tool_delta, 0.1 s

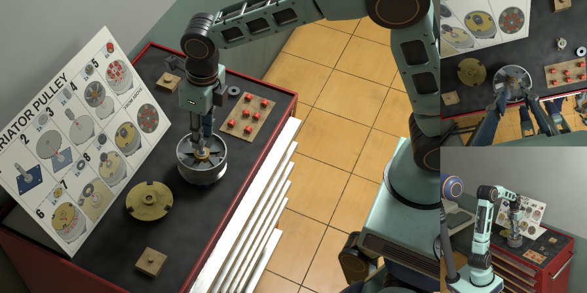R -41 958 794, -2 100 0, 42 1 91, 34. Base. Camera 1085, 0 78 62, 100 0 0

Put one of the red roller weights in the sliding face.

R495515503500507484498 B500500500
